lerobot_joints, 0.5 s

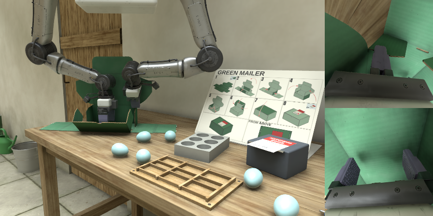R joints -29 24 -67 103 -19 -71 -6, -48 -72 35, 0 0 -100, -99 17 0, 90. L joints 7 24 -106 111 26 -85 3, -81 57 101, -42 7 -90, 89 -15 -43, 0. Torso joints 602. Base. Camera 1044 96 291, -98 7 -18, 8 100 0
{"right_j1.pos": -28.7, "right_j2.pos": 24.1, "right_j3.pos": -66.8, "right_j4.pos": 102.7, "right_j5.pos": -18.7, "right_j6.pos": -70.6, "right_j7.pos": -6.0, "right_grip.pos": 96, "left_j1.pos": 6.6, "left_j2.pos": 23.8, "left_j3.pos": -105.6, "left_j4.pos": 111.5, "left_j5.pos": 25.6, "left_j6.pos": -84.8, "left_j7.pos": 3.0, "left_grip.pos": 0, "t1.pos": 601.6, "forward.pos": 0.0, "left.pos": 0.0, "turn_left.pos": 0.0}

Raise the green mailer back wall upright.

{"right_j1.pos": -31.5, "right_j2.pos": 32.8, "right_j3.pos": -64.9, "right_j4.pos": 123.1, "right_j5.pos": -16.4, "right_j6.pos": -81.7, "right_j7.pos": -9.6, "right_grip.pos": 83, "left_j1.pos": 6.7, "left_j2.pos": 23.9, "left_j3.pos": -105.6, "left_j4.pos": 110.7, "left_j5.pos": 25.4, "left_j6.pos": -84.3, "left_j7.pos": 2.8, "left_grip.pos": 0, "t1.pos": 601.7, "forward.pos": 0.0, "left.pos": 0.0, "turn_left.pos": 0.0}
